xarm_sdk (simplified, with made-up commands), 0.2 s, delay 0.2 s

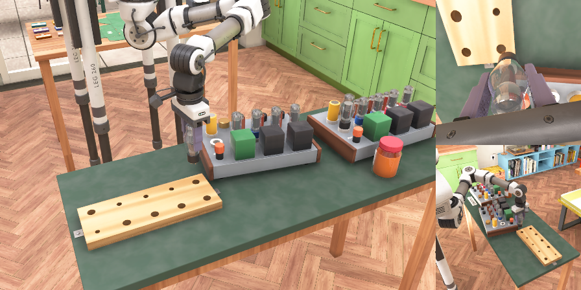R 672 -62 144, 1 0 -100, -100 -3 -1, 44. Base. Camera 1504 -473 729, -73 42 -54, 51 86 -1
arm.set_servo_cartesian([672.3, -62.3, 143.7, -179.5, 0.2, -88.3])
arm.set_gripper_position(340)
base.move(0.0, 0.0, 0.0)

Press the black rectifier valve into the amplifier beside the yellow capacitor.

arm.set_servo_cartesian([611.5, 11.0, 171.3, -180.1, 0.0, -76.4])
arm.set_gripper_position(263)
base.move(-0.1, 0.0, 0.0)
